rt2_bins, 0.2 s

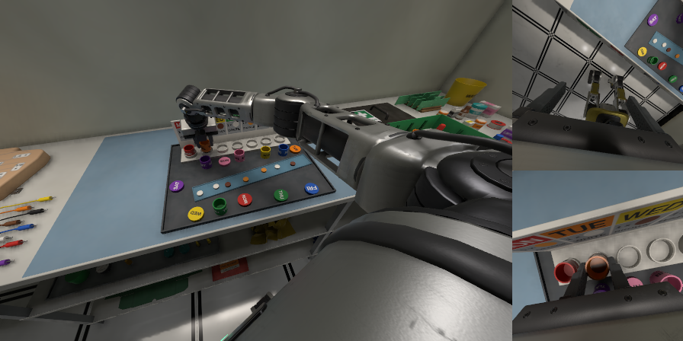R 648 -208 62, 32 -12 -94, -36 -93 0, 37. L 305 154 373, 0 0 -100, 0 -100 0, 110. Base. Head -37 46. Camera 105 -48 460, 56 -42 -72, -60 -80 0

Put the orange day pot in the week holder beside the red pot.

0 128 128 121 128 128 128 177 128 128 128 128 128 128 0 128 128 128 128 128
